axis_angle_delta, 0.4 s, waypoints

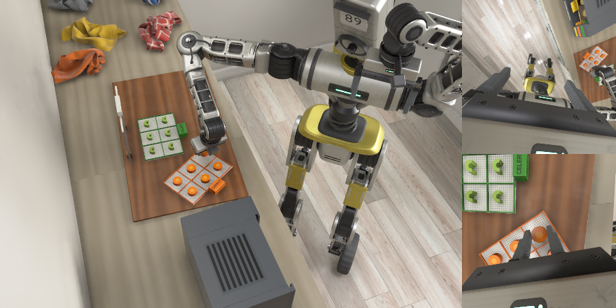R 246 -418 61, -25 -32 -91, -79 61 0, 31. L 330 88 565, 0 0 -100, 0 -100 0, 110. Base. Camera 1175 70 1330, -58 -24 -78, -38 93 0

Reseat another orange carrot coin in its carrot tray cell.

right position: 0.1 -0.5 -0.2; rotation: -0.46 0.89 0.05 0.5; gripper: 2.8
left position: 0.0 0.0 0.0; rotation: 0.16 -0.98 0.10 0.1
base: 0.0 0.0 0.0
